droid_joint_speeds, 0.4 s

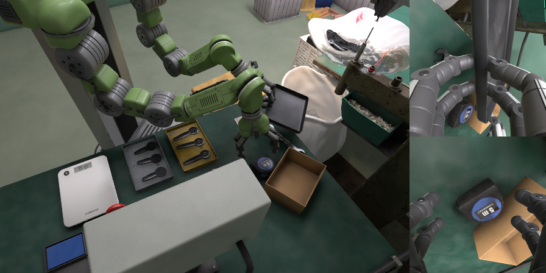R joints -7 15 56 55 51 -144 37, 629 -159 75, 27 -7 -96, 89 41 22, 87, tips 18 -52 147, 18 51 147, -18 51 147, -18 -52 146. L joints -24 -7 58 82 134 101 -18, 621 22 123, 76 -8 -64, 64 -6 77, 1, tips 18 8 145, 18 -9 145, -18 -8 145, -18 9 145. Torso joints 384. Camera 647 -674 795, -23 56 -80, 94 35 -2

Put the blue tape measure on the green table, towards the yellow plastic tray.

[-0.05, 0.14, -0.24, 0.12, -0.23, 0.06, -0.67, 0.31, 0.000, 0.000, 0.000, 0.000, 0.000, 0.000, 0.000, 0.000, 0.000, 0.000, 0.000, 0.000, 0.00, 0.00, 0.00, 0.00, 0.00, 0.00, 0.00, 1.00, 0.000, 0.000, 0.000, 0.000, 0.000, 0.000, 0.000, 0.000, 0.000, 0.000, 0.000, 0.000, 0.000]
